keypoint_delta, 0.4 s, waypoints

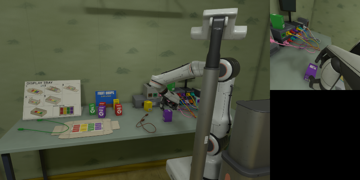R 257 471 1146, -6 95 32, 98 0 18, 38, tips 21 25 169, 22 108 169, 9 61 101, -14 58 86, -31 57 80. Base. Camera 1391, 0 27 96, 100 -1 0

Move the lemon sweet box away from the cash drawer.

R500493502501500498501500498t500500500i500500500m500501504r500498506l501500504 B500500500
